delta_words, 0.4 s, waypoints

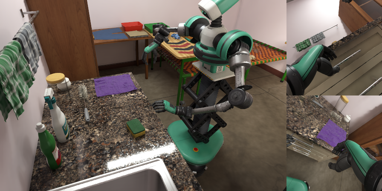R 45 539 1180, 5 100 -1, -97 5 -24, 38, tips 15 20 124, 21 73 125, 4 74 126, -13 73 122, -27 76 109. L 68 769 952, -88 46 9, 46 89 -5, 32, tips 15 -23 124, 21 -70 125, 4 -71 126, -13 -71 121, -28 -73 109. Base. Camera 826, -1 57 82, 100 1 0

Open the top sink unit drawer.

R close 1t500500500i500500500m500500500r500500500l500500500 L left 47 down 19 away 1 cw 1 open 1t500500500i500500500l500500500 B500500500
